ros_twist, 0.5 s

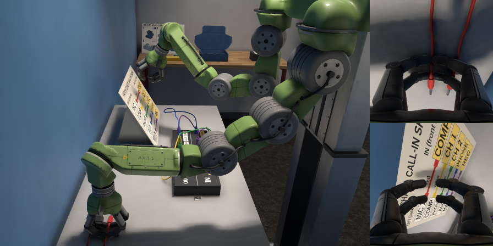R 551 -434 258, 46 -21 -87, -87 -31 -38, 15, tips 18 -16 130, 18 16 131, -18 16 130, -18 -16 131. L 623 240 -2, 0 0 -100, 100 -1 0, 0, tips 18 8 132, 18 -7 132, -18 -11 130, -18 11 130. Base. Camera 452 921 678, -6 -90 -43, -100 5 3

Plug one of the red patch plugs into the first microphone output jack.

right_twist: {linear: {x: 0.000, y: 0.000, z: 0.000}, angular: {x: 0.00, y: 0.00, z: 0.00}}
right_gripper: {position: 0.015}
right_thumb: {thumb_x: 0.000, thumb_y: 0.000, thumb_z: 0.000}
right_index: {index_x: 0.000, index_y: 0.000, index_z: 0.000}
right_middle: {middle_x: 0.000, middle_y: 0.000, middle_z: 0.000}
right_ring: {ring_x: 0.000, ring_y: 0.000, ring_z: 0.000}
left_twist: {linear: {x: 0.001, y: 0.000, z: 0.023}, angular: {x: 0.00, y: 0.00, z: 0.00}}
left_gripper: {position: 0.000}
left_thumb: {thumb_x: 0.000, thumb_y: -0.017, thumb_z: -0.010}
left_index: {index_x: 0.000, index_y: 0.022, index_z: -0.015}
left_middle: {middle_x: 0.000, middle_y: 0.023, middle_z: -0.013}
left_ring: {ring_x: 0.000, ring_y: -0.024, ring_z: -0.013}
cmd_vel: {linear: {x: 0.000, y: 0.000}, angular: {z: 0.000}}
